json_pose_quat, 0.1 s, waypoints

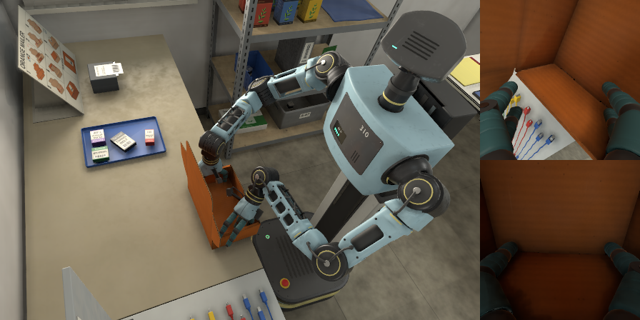R 461 -193 763, 0 -2 -100, 99 16 0, 105, tips 20 -59 129, 19 62 128, -19 53 131, -19 -54 131. L 442 58 812, 48 36 -80, -66 -44 -60, 105, tips 19 60 131, 19 -61 131, -19 -60 131, -19 67 129. Base. Camera 677 474 1794, -28 -56 -78, -95 29 13
{"right": {"position": [0.461, -0.193, 0.763], "rotation": [0.006, 0.649, 0.761, -0.009], "gripper": 0.105, "thumb": [0.020, -0.059, 0.129], "index": [0.019, 0.062, 0.128], "middle": [-0.019, 0.053, 0.131], "ring": [-0.019, -0.054, 0.131]}, "left": {"position": [0.442, 0.058, 0.812], "rotation": [0.287, -0.839, 0.442, -0.135], "gripper": 0.105, "thumb": [0.019, 0.060, 0.131], "index": [0.019, -0.061, 0.131], "middle": [-0.019, -0.060, 0.131], "ring": [-0.019, 0.067, 0.129]}, "base": [0.000, 0.000, 0.000]}

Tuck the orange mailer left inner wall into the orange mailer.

{"right": {"position": [0.459, -0.198, 0.747], "rotation": [0.020, 0.655, 0.755, -0.016], "gripper": 0.090, "thumb": [0.019, -0.053, 0.131], "index": [0.019, 0.055, 0.131], "ring": [-0.019, -0.052, 0.132]}, "left": {"position": [0.441, 0.057, 0.810], "rotation": [0.296, -0.827, 0.462, -0.124], "ring": [-0.019, 0.041, 0.134]}}
